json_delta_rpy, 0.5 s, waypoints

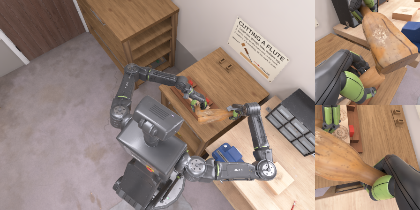R 465 -248 1011, -32 -10 -94, 77 55 -33, 0, tips 14 48 120, 22 49 125, 4 44 122, -13 47 122, -28 50 109. L 411 -56 975, -37 -31 -88, -60 80 -3, 32, tips 13 -22 124, 21 -70 125, 4 -69 125, -13 -65 121, -28 -67 109. Base. Camera -173 -203 2278, 33 26 -91, 59 -81 -2

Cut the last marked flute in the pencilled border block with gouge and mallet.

{"right": {"position": {"x": -69.9, "y": -60.4, "z": 56.0}, "rotation": {"roll": 4.9, "pitch": 5.7, "yaw": 13.8}, "thumb": {"thumb_x": 8.4, "thumb_y": 37.2, "thumb_z": -26.6}, "index": {"index_x": -4.2, "index_y": -29.4, "index_z": -18.0}, "middle": {"middle_x": 2.0, "middle_y": -8.8, "middle_z": -5.8}, "ring": {"ring_x": 0.0, "ring_y": -0.1, "ring_z": 0.0}, "little": {"little_x": 1.0, "little_y": -1.6, "little_z": -0.7}}, "left": {"position": {"x": -6.5, "y": -4.7, "z": 2.0}, "rotation": {"roll": -0.2, "pitch": -0.2, "yaw": -0.4}, "grip": 0.18, "thumb": {"thumb_x": 6.1, "thumb_y": -37.2, "thumb_z": -13.3}, "index": {"index_x": 0.1, "index_y": 20.5, "index_z": -6.8}, "middle": {"middle_x": 0.2, "middle_y": 9.9, "middle_z": -3.2}, "ring": {"ring_x": 0.4, "ring_y": 4.0, "ring_z": -1.0}, "little": {"little_x": -0.1, "little_y": -0.7, "little_z": 0.0}}, "base": {"forward": -0.1, "left": 0.2, "turn_left": 0.0}}
